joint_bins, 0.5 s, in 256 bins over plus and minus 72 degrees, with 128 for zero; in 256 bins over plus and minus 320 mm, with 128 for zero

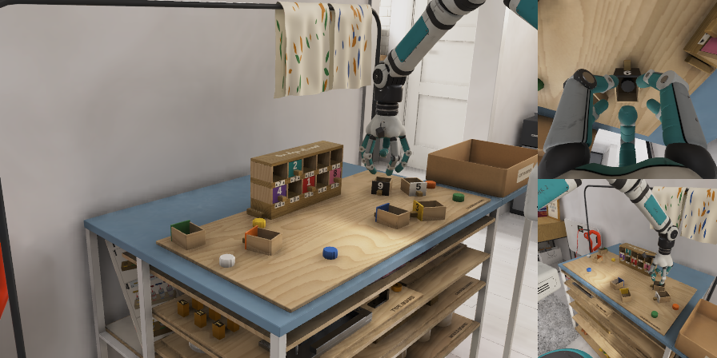R joints 32 50 82 0 48 10, 587 -334 83, -1 0 -100, 75 -66 -1, 48, tips 0 -35 147, 33 -11 147, 25 33 147, 13 -17 93, -39 -12 146. Torso joints 655. Base. Camera 83 1043 487, 51 -80 -30, -84 -54 1

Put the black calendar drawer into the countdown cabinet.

120 123 146 107 106 152 78 128 128 128 128 128 128 128 128 128 128 128 128 128 128 128 128 128 128 128
